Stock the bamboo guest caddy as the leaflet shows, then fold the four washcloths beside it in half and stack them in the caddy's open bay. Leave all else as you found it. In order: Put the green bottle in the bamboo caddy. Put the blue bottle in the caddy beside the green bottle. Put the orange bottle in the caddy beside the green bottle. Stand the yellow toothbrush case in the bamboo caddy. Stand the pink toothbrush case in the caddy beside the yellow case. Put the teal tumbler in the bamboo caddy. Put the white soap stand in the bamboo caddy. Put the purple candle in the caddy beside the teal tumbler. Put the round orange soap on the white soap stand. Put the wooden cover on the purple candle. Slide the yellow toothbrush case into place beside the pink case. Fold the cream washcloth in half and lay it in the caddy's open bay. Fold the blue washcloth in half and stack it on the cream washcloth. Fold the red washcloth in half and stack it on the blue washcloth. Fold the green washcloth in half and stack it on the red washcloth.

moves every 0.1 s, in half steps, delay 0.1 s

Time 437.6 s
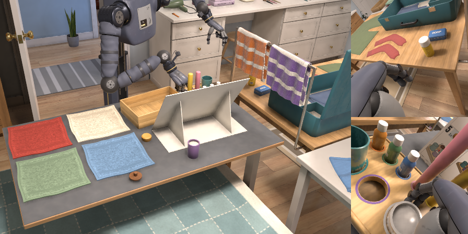C532 R519738696508599513581501442054t515510624i524580625m506579626r489543556l478542551e425717673 L569702790499598482406505534078t515500624i524407626m506407625r490460566l479461559e519622876

Rt500498500i500504500m500504500
Rt500494500i500507500m500508500r500499502l500499501
Rt500493500i500508500m500509500r500500504l500500503
Rt500495500r500499503l500499504
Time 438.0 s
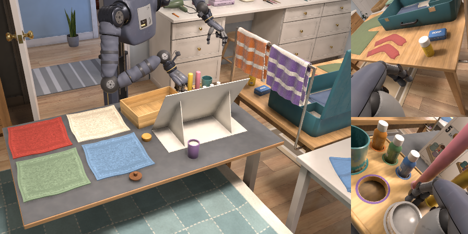C532 R519738696508599513581501442065t515506624i524586626m506586626r490542557l478541552e425717673 L569702790499598482406505534078t515500624i524407626m506407625r490460566l479461559e519622876

Rt500499500m500505499r500498506l501497504
Rm500502499l501498505
Rm500500499r500500503
Rm500499500r500500502
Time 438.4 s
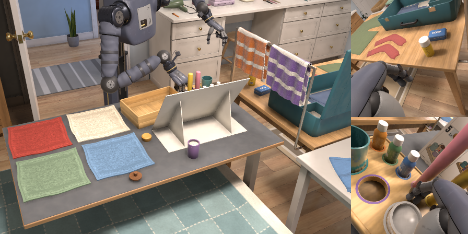C532 R519738696508599513581501442073t515503624i524590625m506592625r490540563l478539557e425717673 L569702790499598482406505534078t515500624i524407626m506407625r490460566l479461559e519622876

Rr500500502l501500502
hold
hold
Rr500500501
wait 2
R500490500t500499500i500501500m500501500
R500482500
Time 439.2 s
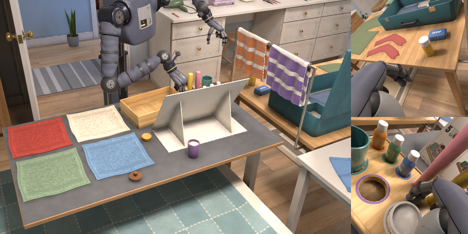C532 R519737696508599513581501442072t515503624i524590626m506591625r490540566l479539560e425717673 L569702790499598482406505534078t515500624i524407626m506407625r490460566l479461559e519622876

R500472502
R500464502
R498460500
R498458500
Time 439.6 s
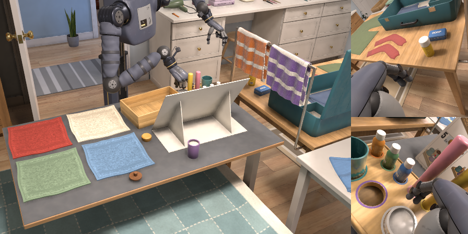C532 R519731696508599513582501442074t515502624i524591626m506592625r490540566l479539560e428717673 L569702790499598482406505534078t515500624i524407626m506407625r490460566l479461559e519622876

R498458498
R495460497
R490466492
R486470480500496502500e502488475
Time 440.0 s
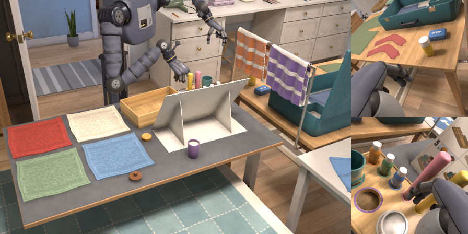C532 R518722696508599513582501442074t515502624i524591626m506592625r490540566l479539560e432716672 L569702790499598482406505534078t515500624i524407626m506407625r490460566l479461559e519622876

R473476460500492500500
R460482444502486500500
R450488434504484499500
R449492428504484499500
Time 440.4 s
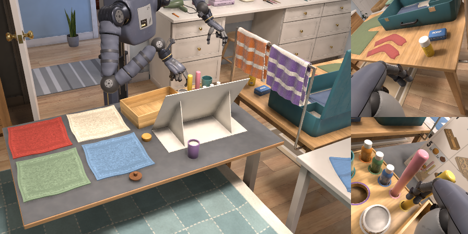C532 R512717686507599515586501449074t515502624i524591626m506592625r490540566l479539560e426712665 L569703790499598482406505534078t515500624i524407626m506407625r490460566l479461559e519622876

R449494428504484499500
R449496428504484499500
R449496428502484498500
R449494428502486498500
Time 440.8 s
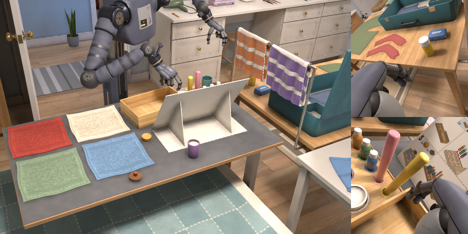C532 R500716670506598518592502460074t515502624i524591626m506592625r490540566l479539560e405701654 L569702790499598482406505534078t515500624i524407626m506407625r490460566l479461559e519622876

R451494427504494499500
R452496425506502499500
R454496425506508497500
R454496425506514499500e452484525
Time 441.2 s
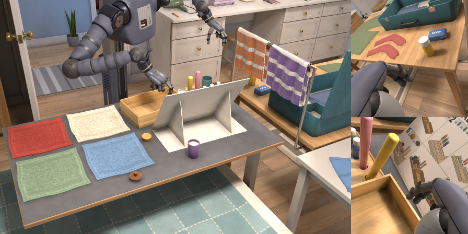C532 R489714654507597521593502463074t515502624i524591626m506592625r490540566l479539560e386686650 L569702790499598482406505534078t515500624i524407626m506407625r490460566l479461559e519622876

R454496423506516499500e464498529
R456498422506516499500
R456498422504516499500
R456496422504516499500
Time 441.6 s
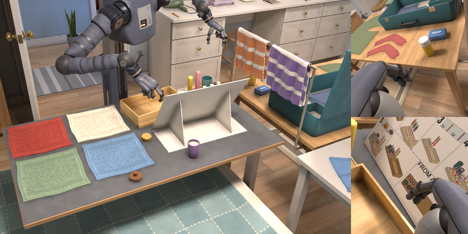C532 R479713637511596525588502452074t515502624i524591626m506592625r490540566l479539560e377684655 L569702790499598482406505534078t515500624i524407626m506407625r490460566l479461559e519622876

R456496422506514499500
R456496422506514499500
R456496424506516499500
R463498425506516499500
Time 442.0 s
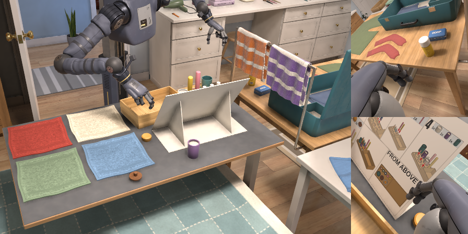C532 R470712620515595528582504442074t515502624i524591626m506592625r490540566l479539560e375684658 L569702790499598482406505534078t515500624i524407626m506407625r490460566l479461559e519622876

R479500425506514497500
R499500423508514497500
R522502425509512494500
R540504426509512492500
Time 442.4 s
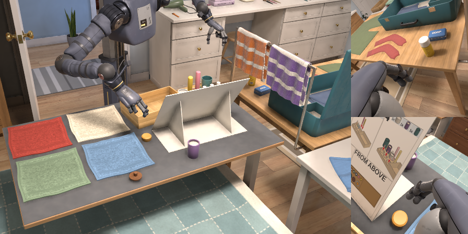C532 R467712603521592532575506434074t515502624i524591626m506592625r490540566l479539560e377683655 L569702790499598482406505534078t515500624i524407626m506407625r490460566l479461559e519622876

R548506427511512492500
R548506427511512492500
R548504427511512492500
R550504426511514492500
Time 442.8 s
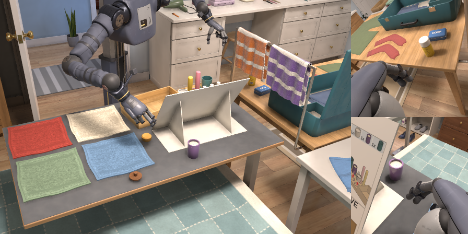C532 R477713587529588538570507429074t515502624i524591626m506592625r490540566l479539560e389679643 L569702790499598482406505534078t515500624i524407626m506407625r490460566l479461559e519622876

R550506426509514492500
R549508429509512492500
R546506435509510492500
R541504444507510493500
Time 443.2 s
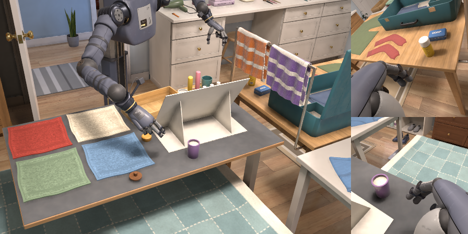C532 R488714571538582542564510423074t515502624i524591626m506592625r490540566l479539560e407679635 L569702790499598482406505534078t515500624i524407626m506407625r490460566l479461559e519622876

R532504460505508495500
R522502474504506497500
R512500488
R506500497
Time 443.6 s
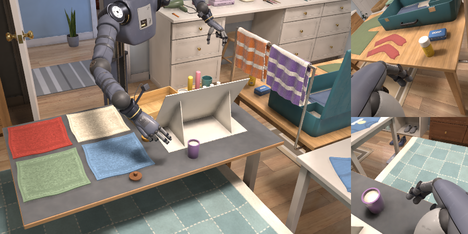C532 R494715563543579544560511421074t515502624i524591626m506592625r490540566l479539560e423676632 L569702790499598482406505534078t515500624i524407626m506407625r490460566l479461559e519622876

hold
hold
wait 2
R500504500 L500504500
R500518500e500518500 L500518500e500520500
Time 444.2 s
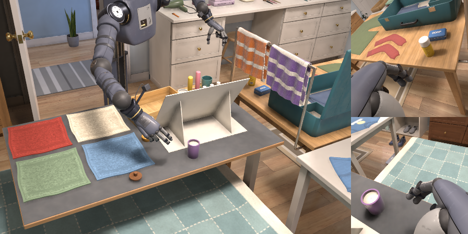C532 R494715563543579543560511421074t515502624i524591626m506592625r490540566l479539560e424676632 L569702790499598482406505534078t515500624i524407626m506407625r490460566l479461559e519622876

R500534500e500536500 L500534500e500536500
R500542500e500542500 L500542500e500542500
R500540500e500538500 L500540500e502540500
R500534500e500536500 L500534500e500536500
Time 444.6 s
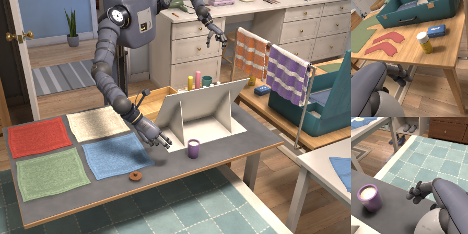C532 R494722563543579543560511421074t515502624i524591626m506592625r490540566l479539560e424682632 L569709790499598482406505534078t515500624i524407626m506407625r490460566l479461559e519629876

R500518500e498522498 L500518500e498520500
hold
hold
hold
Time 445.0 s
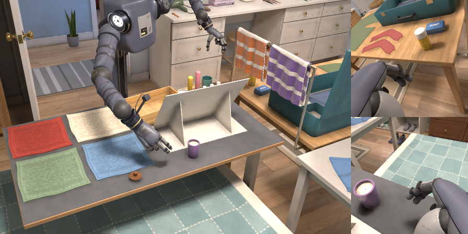C532 R494726563543579543560511421074t515502624i524591626m506592625r490540566l479539560e423687632 L569714790499598482406505534078t515500624i524407626m506407625r490460566l479461559e519634876

hold
R508504501
R516508501
R529514501
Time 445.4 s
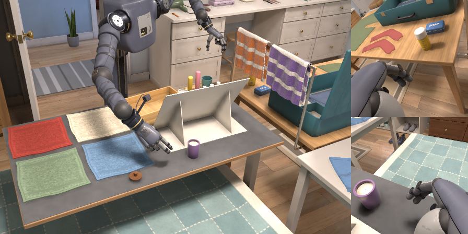C532 R496727563543579543560511421074t515502624i524591626m506592625r490540566l479539560e424687632 L569714790499598482406505534078t515500624i524407626m506407625r490460566l479461559e519634876

R537518502
R541520505
R541518503
R539518503
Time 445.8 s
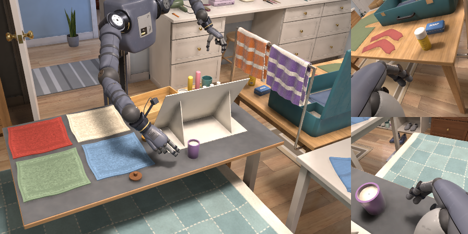C532 R504731563543579544560511421074t515502624i524591626m506592625r490540566l479539560e431687632 L569714790499598482406505534078t515500624i524407626m506407625r490460566l479461559e519634876

R537520504
R529514501
R518508501500500500500
R508504501
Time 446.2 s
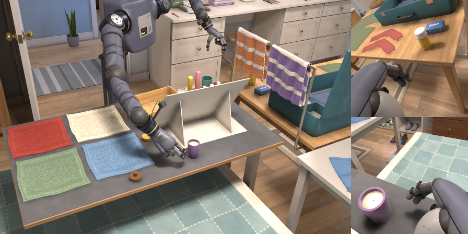C532 R511734564543579543560511421074t515502624i524591626m506592625r490540566l479539560e440686632 L569714790499598482406505534078t515500624i524407626m506407625r490460566l479461559e519634876

hold
hold
R505500503
R511500506
R520500509
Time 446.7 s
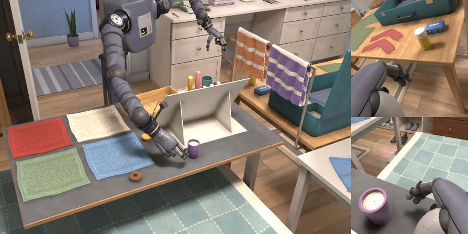C532 R512734564543579543560511421074t515502624i524591626m506592625r490540566l479539560e441686632 L569714790499598482406505534078t515500624i524407626m506407625r490460566l479461559e519634876

R526498512
R531498515
R529500515
R529500515
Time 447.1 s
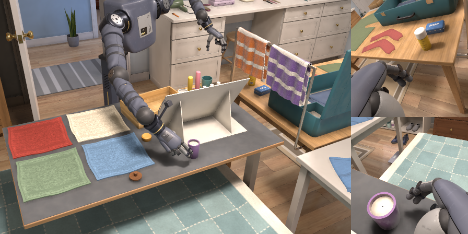C532 R517734567543579543560511421074t515502624i524591626m506592625r490540566l479539560e443687633 L569714790499598482406505534078t515500624i524407626m506407625r490460566l479461559e519634876

R529498513
R529498513
R529500513
R522500510
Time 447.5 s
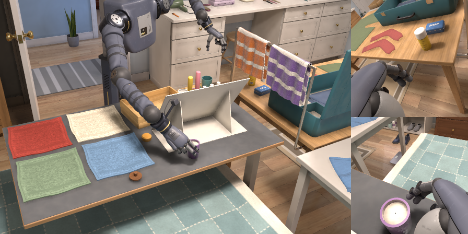C532 R524734570543579544560511421074t515502624i524591626m506592625r490540566l479539560e445688634 L569714790499598482406505534078t515500624i524407626m506407625r490460566l479461559e519634876

R513500506
R505500503
hold
hold
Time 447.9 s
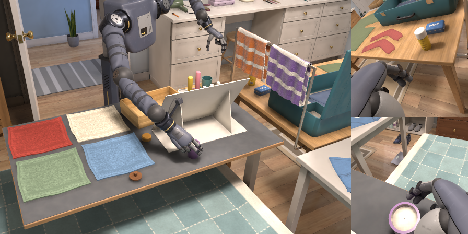C532 R527734571543579544560511421074t515502624i524591626m506592625r490540566l479539560e447688635 L569714790499598482406505534078t515500624i524407626m506407625r490460566l479461559e519634876

hold
Rt500506500i500496500m500496500
Rm500495500
Rt500506500i500496500m500495500
Rt500506500i500495500m500495500
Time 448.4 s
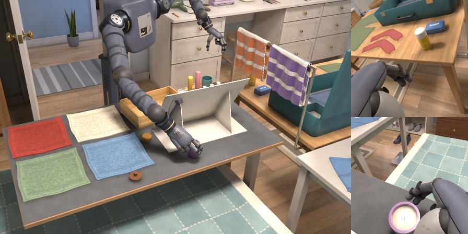C532 R527734571543579544560511421067t515506624i524588626m506589625r490540566l479539560e447688635 L569714790499598482406505534078t515500624i524407626m506407625r490460566l479461559e519634876

Rt500505500i500495500m500495500
Rt500505500i500495500m500495500
Rt500504500i500495500m500495500
Rt500504500i500495500m500495500
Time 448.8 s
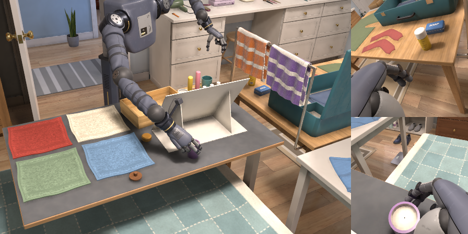C532 R527734571543579544560511421055t515512624i524583626m506583625r490540566l479539560e447688635 L569714790499598482406505534078t515500624i524407626m506407625r490460566l479461559e519634876

Rt500504500i500495500m500495500
Rt500499500i500495500m500495500
Ri500498500m501500500
Rt501511499i499495499m500495499r500500499l500500499
Rt502525496i499490499m500491498r500500497l500500497
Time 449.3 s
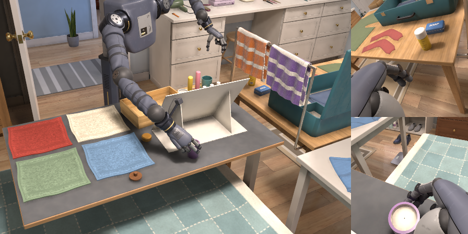C532 R527734571543579543560511421050t515513624i524577626m507578625r490540566l479539560e447688635 L569714790499598482406505534078t515500624i524407626m506407625r490460566l479461559e519634876

Rt503534492i498485497m499486496l501500497
Rt503531492r500500497
Rt503532491i498482496m499483495r500500497l501501497
hold
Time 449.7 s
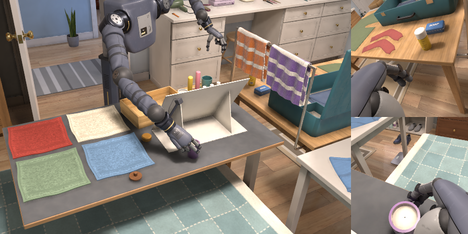C532 R527734571543579543560511421045t515517624i524577626m506577625r490540563l479539557e447688635 L569714790499598482406505534078t515500624i524407626m506407625r490460566l479461559e519634876

Rr500500497
R500500500r500501497l500500498
hold
Rt502532491r500501497l500500498
hold
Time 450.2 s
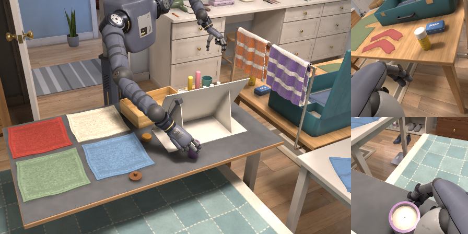C532 R527734571543579543560511421045t515517624i524577625m505577625r490541558l479540553e447688635 L569714790499598482406505534078t515500624i524407626m506407625r490460566l479461559e519634876

hold
Rr500501499l500501499
hold
hold
R502500500
Rr499501499l500501499
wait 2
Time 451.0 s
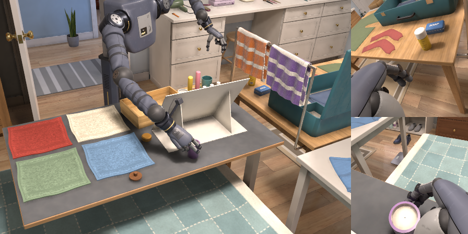C532 R527734571543579543560511421045t515517624i524577625m505577625r490543556l478542551e447688635 L569714790499598482406505534078t515500624i524407626m506407625r490460566l479461559e519634876

R498498500
R498494498
R498488498
R493484497
R483484493
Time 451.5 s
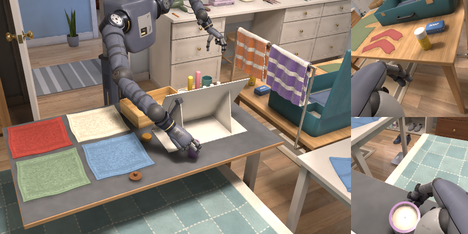C532 R527733571543579543560511421045t514517624i524577625m505577625r489543556l478542551e447688635 L569714790499598482406505534078t515500624i524407626m506407625r490460566l479461559e519634876

R469484487
R458488483
R452492480
R450492478
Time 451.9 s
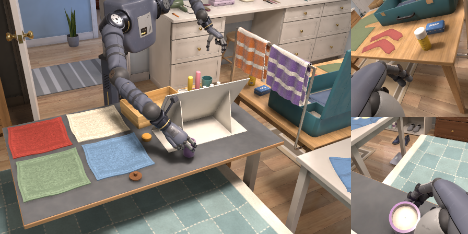C532 R521730569543579543560511421045t514517624i524577625m505577625r489543556l478542551e443687634 L569714790499598482406505534078t515500624i524407626m506407625r490460566l479461559e519634876

R450492480
R448492481
R448492481
R445488487500498500500
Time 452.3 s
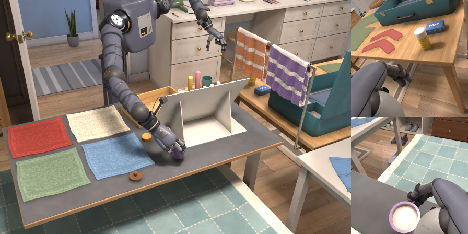C532 R510729564543579543560511421045t514517624i524577625m505577625r489543556l478542551e437686632 L569714790499598482406505534078t515500624i524407626m506407625r490460566l479461559e519634876

R442484496500496500500
R436478507500496500500
R432472518500494500500
R431470522500492500500
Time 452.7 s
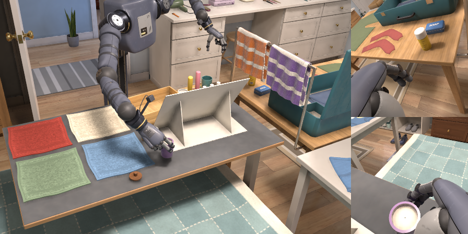C532 R497726563542579544561511422045t514517624i524577625m505577625r489543556l478542551e427687631 L569714790499598482406505534078t515500624i524407626m506407625r490460566l479461559e519634876

R430470520502492500500e424492507
R430470520502492500500
R433470522502492500500
R439472521500494500500
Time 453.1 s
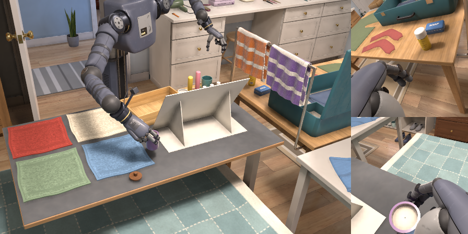C532 R481720567539579546566511425045t514517624i524577625m505577625r489543556l478542551e410686633 L569714790499598482406505534078t515500624i524407626m506407625r490460566l479461559e519634876

R446476517500494500500
R460484513
R473488509502496500500
R487494504
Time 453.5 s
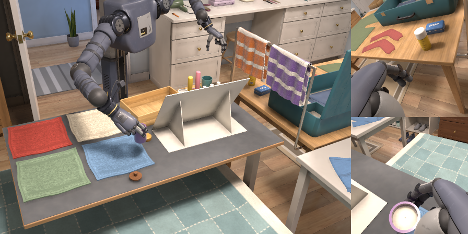C532 R470715571538579548568511428045t514517624i524577625m505577625r489543556l478542551e399684635 L569714790499598482406505534078t515500624i524407626m506407625r490460566l479461559e519634876

hold
R498500500500500500500
R500498500
hold
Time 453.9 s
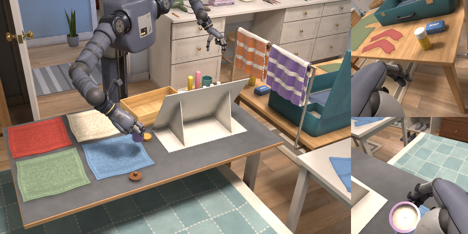C532 R468714572537579549569511429045t514517624i524577625m505577625r489543556l478542551e398684635 L569714790499598482406505534078t515500624i524407626m506407625r490460566l479461559e519634876

R500490500e500490500 L500490502e502490500
R500474500e500474500 L500476502e502474500
R498458500e498460500 L500462502e500462500
R498450500e498456498 L498450500e498454500
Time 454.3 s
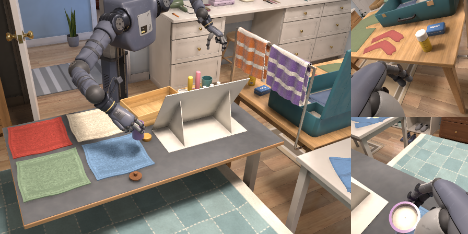C532 R468710572537579549569511429045t514517624i524577625m505577625r489543556l478542551e398681635 L569710790499598482406505534078t515500624i524407626m506407625r490460566l479461559e519631876

R500448500e498456498 L498450500e498454500
R500454502e500460500 L500456500e500458500
R500460502e500460500 L500460500e502460500
R500460500e500458500 L500460500e502460500
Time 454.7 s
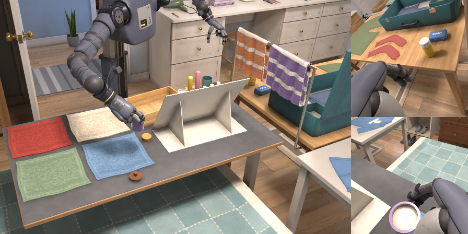C532 R468700572537579549569511429045t514517624i524577625m505577625r489543556l478542551e398671635 L569699790499598482406505534078t515500624i524407626m506407625r490460566l479461559e518621876

R500466500e500462500 L500468500e504466499
R500480500e500474502 L500482502e506480499
hold
hold
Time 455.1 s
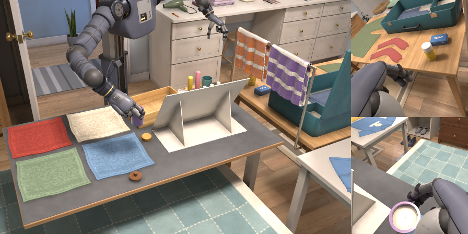C532 R468694572537579549569511429045t514517624i524577625m505577625r489543556l478542551e398664635 L569694790499598482406505534078t515500624i524407626m506407625r490460566l479461559e519614876

hold
hold
R499496504
R499500516
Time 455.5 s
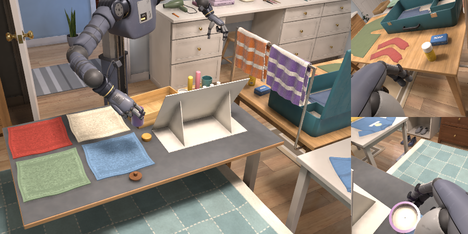C532 R468694572537579549569511429045t514517624i524577625m505577625r489543556l478542551e398664635 L569694790499598482406505534078t515500624i524407626m506407625r490460566l479461559e519614876

R500506533
R499512551500498500500
R497514565500496500500
R497518576500496500500
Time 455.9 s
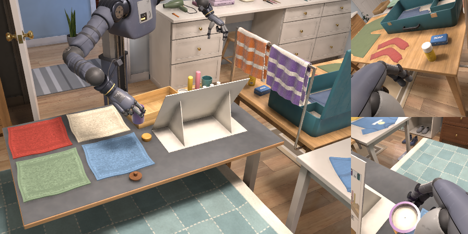C532 R468696580536579549570511429045t514517624i524577625m505577625r489543556l478542551e392666639 L569694790499598482406505534078t515500624i524407626m506407625r490460566l479461559e519614876

R500518579500496498500
R500518581502496500500
R498518584502496500500 L500500500
R498520582500496500500
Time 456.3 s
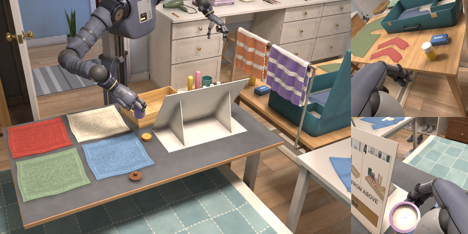C532 R467701598535579550572511431045t514517624i524577625m505577625r489543556l478542551e383674649 L569694790499598482406505534078t515500624i524407626m506407625r490460566l479461559e519614876

R498520582500494500500
R498520582
R500520581502496500500
R504518581502496500500
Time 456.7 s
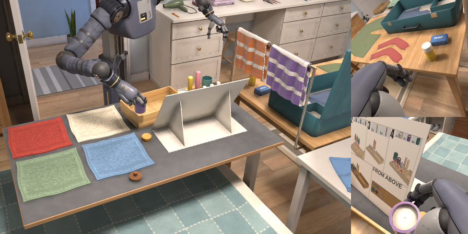C532 R467706616534579550574511433045t514517624i524577625m505577625r489543556l478542551e377681661 L569694790499598482406505534078t515500624i524407626m506407625r490460566l479461559e519614876

R508514580500496500500m501484495
R517510576500498500500
R527508572
R533506571502502500500
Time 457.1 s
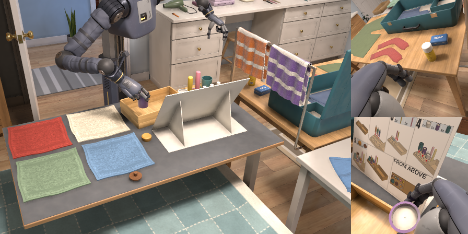C532 R470709634533579551575511434045t514517624i524576625m507577625r489543556l478542551e373685671 L569694790499598482406505534078t515500624i524407626m506407625r490460566l479461559e519614876

R537502571
R539502570500502500500
R539502570500504500500
R539502570
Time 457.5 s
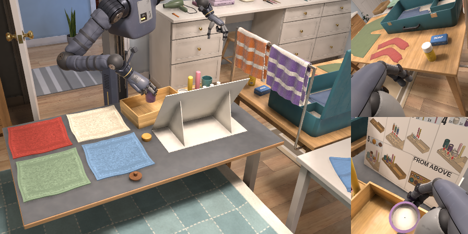C532 R478710649534579550573511433045t514517624i524576625m507577625r489543556l478542551e373688676 L569694790499598482406505534078t515500624i524407626m506407625r490460566l479461559e519614876

R537502571500502498500
R536502569500502500500
R539502570502504500500
R538502568
